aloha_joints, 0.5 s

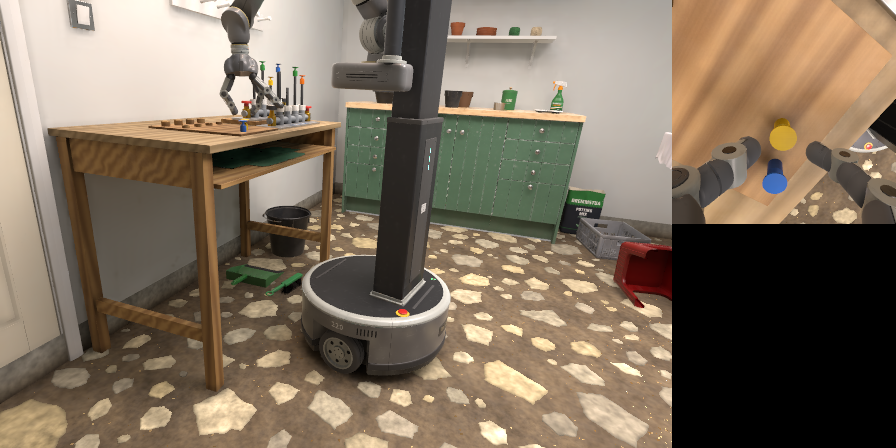R joints -60 33 -25 116 9 45 144, 425 289 921, -3 -3 -100, -71 -71 5, 41, tips 0 -34 176, 30 122 159, 0 31 178, -30 125 157. Torso joints 801. Base. Camera -606 1357 999, 48 -81 -32, -85 -52 5
[-1.047, 0.568, -0.442, 2.029, 0.165, 0.781, 2.519, 0.27, 0.000, -0.034, 0.176, 0.030, 0.122, 0.159, 0.000, 0.031, 0.178, -0.030, 0.125, 0.157, 0.801, 0.000, 0.000, 0.000]

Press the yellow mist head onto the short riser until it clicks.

[-1.023, 0.617, -0.416, 2.028, 0.213, 0.725, 2.505, 0.27, 0.000, -0.034, 0.176, 0.030, 0.125, 0.156, 0.000, 0.032, 0.177, -0.030, 0.125, 0.156, 0.801, 0.000, 0.000, 0.000]
